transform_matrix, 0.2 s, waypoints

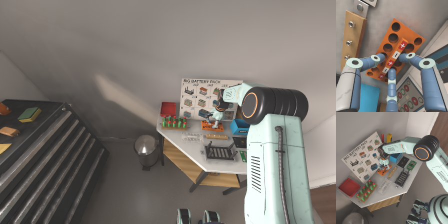R 577 -73 35, 0 1 -100, 100 -8 0, 34, tips 0 -25 146, 21 12 146, -21 12 146. Base. Camera 54 215 682, 69 5 -72, 7 -100 0
matrix: 0.080 0.997 -0.001 0.577 0.997 -0.080 0.007 -0.073 0.007 -0.001 -1.000 0.035; gripper: 0.034; thumb: 0.000 -0.025 0.146; index: 0.021 0.012 0.146; middle: -0.021 0.012 0.146
base: 0.000 0.000 0.000

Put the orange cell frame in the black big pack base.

matrix: 0.080 0.997 0.000 0.577 0.997 -0.080 0.007 -0.073 0.007 -0.001 -1.000 0.035; gripper: 0.025; thumb: 0.000 -0.021 0.146; index: 0.017 0.010 0.146; middle: -0.017 0.010 0.146
